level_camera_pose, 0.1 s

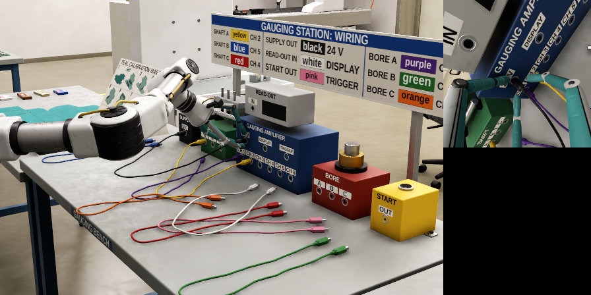R 48 493 1760, 68 60 42, -51 80 -32, 39, tips 0 -22 198, 24 14 199, -24 14 199. Base. Camera 1447, 0 28 96, 100 1 0
R512623690568560542449580468039t500500500i500500500m500500500 B500500500

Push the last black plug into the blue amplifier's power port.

R512623690568560542449580468045t500490502
